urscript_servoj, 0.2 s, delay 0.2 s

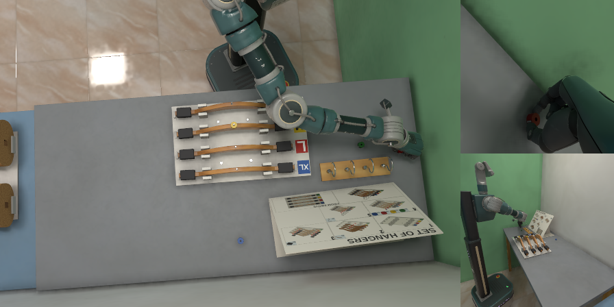R joints 63 -3 -87 53 57 -39 -10, 615 217 794, 24 -9 -97, 37 93 0, 5, tips 16 34 122, 16 64 124, 7 43 71, -9 40 63, -21 39 58. Torso joints 709. Base. Camera 540 -373 2119, -12 5 -99, 44 90 -1
servoj([1.1077, -0.0607, -1.5110, 0.9301, 0.9936, -0.6854, -0.1797])
rq_move(242)
set_thumb([0.016, 0.034, 0.122])
set_index([0.016, 0.064, 0.124])
set_middle([0.007, 0.043, 0.071])
set_ring([-0.009, 0.040, 0.063])
set_little([-0.021, 0.039, 0.058])
set_torso([0.709])
set_base([0.000, 0.000, 0.0000])

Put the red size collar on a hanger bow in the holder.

servoj([1.1096, -0.0539, -1.5113, 0.9427, 0.9900, -0.6971, -0.1726])
rq_move(255)
set_thumb([0.016, 0.037, 0.122])
set_index([0.016, 0.059, 0.124])
set_middle([0.007, 0.043, 0.066])
set_ring([-0.010, 0.040, 0.059])
set_little([-0.021, 0.039, 0.054])
set_base([0.000, 0.000, -0.0002])
